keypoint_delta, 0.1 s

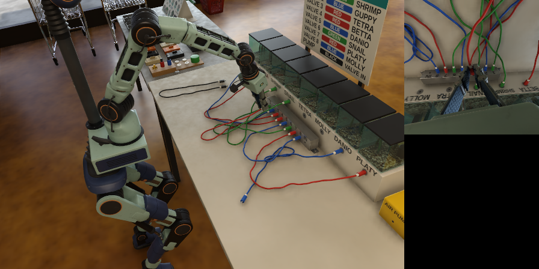R 167 799 1137, 28 94 20, -58 -1 82, 13. Base. Camera 929, -7 63 77, 99 10 0

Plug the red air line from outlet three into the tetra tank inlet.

R549506474498500497519500479 B500500500
